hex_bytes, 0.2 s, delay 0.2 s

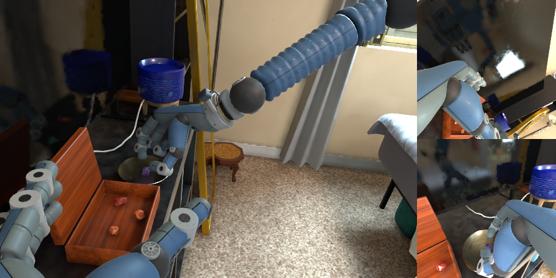R -112 484 697, -44 83 -34, -61 0 79, 17, tips 30 44 176, 31 105 179, 10 69 119, -19 65 106. L -80 247 285, 20 -5 98, 98 -1 -20, 154, tips 26 17 196, 37 -167 199, 7 -168 200, -22 -169 194. Camera 517, 5 49 87, 100 -10 0

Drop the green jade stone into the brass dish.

7E28BC75B8BA889723E2A8008008008008008008008008008008008008008007FF800800800000800800800800800800800800800800800800
